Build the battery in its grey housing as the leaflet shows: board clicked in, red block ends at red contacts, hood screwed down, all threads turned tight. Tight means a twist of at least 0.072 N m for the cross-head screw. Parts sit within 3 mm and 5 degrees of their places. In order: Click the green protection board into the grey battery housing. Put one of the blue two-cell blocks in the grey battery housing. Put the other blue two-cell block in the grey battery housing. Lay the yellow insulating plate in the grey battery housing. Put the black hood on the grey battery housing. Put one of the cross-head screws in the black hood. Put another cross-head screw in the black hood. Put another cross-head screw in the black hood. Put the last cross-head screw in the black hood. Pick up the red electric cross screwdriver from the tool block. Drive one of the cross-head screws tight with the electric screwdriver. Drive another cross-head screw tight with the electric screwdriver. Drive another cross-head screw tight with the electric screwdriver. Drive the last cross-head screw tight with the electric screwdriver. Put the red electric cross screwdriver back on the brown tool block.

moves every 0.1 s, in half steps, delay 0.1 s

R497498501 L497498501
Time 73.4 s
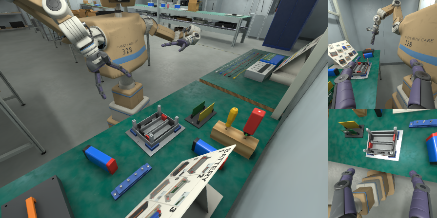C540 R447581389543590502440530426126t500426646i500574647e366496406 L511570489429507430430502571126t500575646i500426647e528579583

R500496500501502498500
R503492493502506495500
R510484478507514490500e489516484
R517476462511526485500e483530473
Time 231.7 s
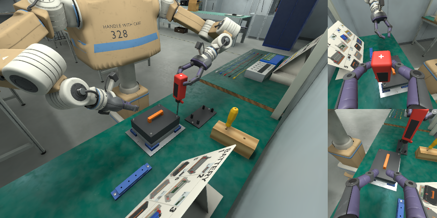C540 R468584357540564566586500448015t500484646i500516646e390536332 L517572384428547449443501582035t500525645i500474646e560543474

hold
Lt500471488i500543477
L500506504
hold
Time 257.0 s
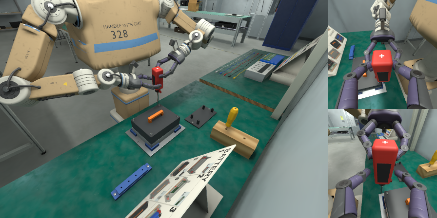C540 R487587408579532553554506416057t500463646i500537647e380567351 L492576410427551456445494583035t500526645i500475646e558556490

R456500465499500502500
R456496452496500505500 L498494504
R460490432490498509500 L501488507497500501500
R461488419488496512500 L501484512493498501500
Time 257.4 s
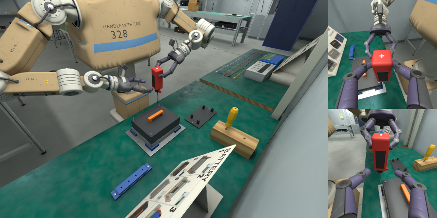C540 R477587398578535552554506416057t500463646i500537647e370558348 L492576410427551455445494583035t500526645i500475646e558556490

R463486416487496514500 L501482518491498500500
R462486418487496514500 L500478520491498500500
R462488418487494514500 L500476520491498500500
R463488416487494514500 L502480510493500501500
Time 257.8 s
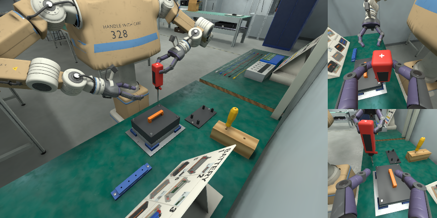C540 R469585379572548551556503417057t500463646i500537647e364543342 L492572413427548451444499583035t500526645i500475646e559556495

R465486417488496512500 L505488493
R463486416487496514500 L504492482
R465488421487496514500 L503496477
R472490440489496510500 L504496482
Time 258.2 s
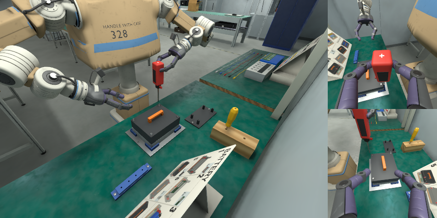C540 R460583360565559548559501419057t500464646i500537647e361533341 L493570411427546450444500583035t500526645i500475646e559555495

R479492458492498508500 L504494486
R489494480 L503494493498498499500
R496496494497500503500
L501496503
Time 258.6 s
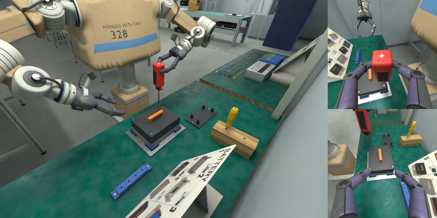C540 R456582352562564546559500420057t500464646i500537647e361531340 L494570407427547450444501583035t500526645i500475646e559555492

hold
hold
hold
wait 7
L502496505
